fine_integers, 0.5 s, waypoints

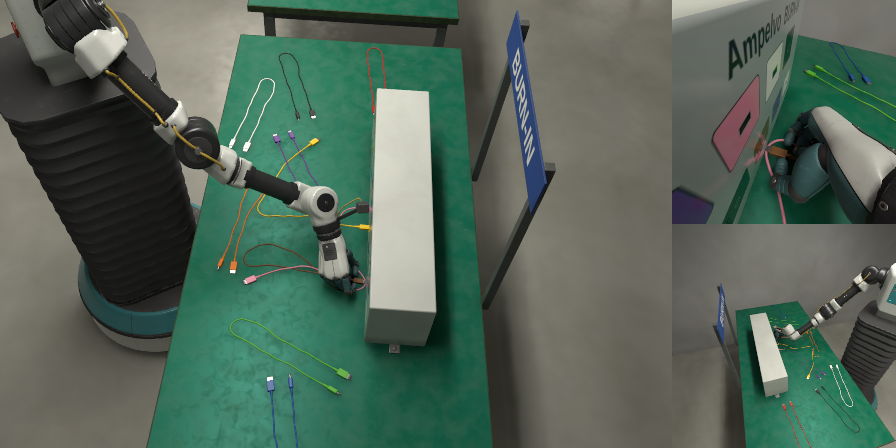R 390 -667 0, 38 -28 -88, -57 -82 1, 10, tips 18 29 106, 18 64 107, 6 43 75, -10 40 66, -22 39 60. Base. Camera -49 -1307 1344, 29 50 -82, 88 -47 3
38986,-66748,34,27712,-8687,6876,954,1761,2932,10590,1791,6444,10742,618,4328,7453,-1005,3979,6587,-2158,3895,6000,0,0,0

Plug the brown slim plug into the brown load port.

38921,-66733,-99,27668,-8579,7340,947,1763,2897,10604,1796,6471,10737,611,4334,7392,-993,4031,6607,-2129,3901,6028,-9,-3,-1
